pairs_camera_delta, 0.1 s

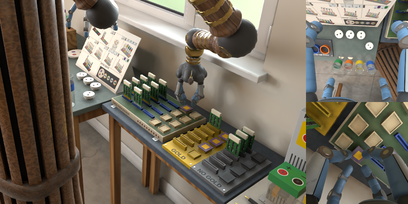R 157 -10 1487, -5 87 50, -59 -43 68, 39, tips 0 -29 179, 30 0 179, 0 29 178, -29 0 179. L -284 -356 1567, -5 85 53, 100 8 -4, 195, tips 0 110 179, 110 0 179, 0 -110 179, -110 0 179. Base. Camera 791, 5 -86 -50

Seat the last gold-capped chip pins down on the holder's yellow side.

R: position x=-4 y=+9 z=+10 rotation rx=+0.5 ry=-1.9 rz=-0.7 grip=+1 thumb thumb_x=+0 thumb_y=+0 thumb_z=+0 index index_x=+0 index_y=+0 index_z=-1 middle middle_x=+0 middle_y=+0 middle_z=+0 ring ring_x=-1 ring_y=+0 ring_z=-1 | L: position x=+0 y=+0 z=+0 | base forward=+0 left=+0 turn_left=+0.0
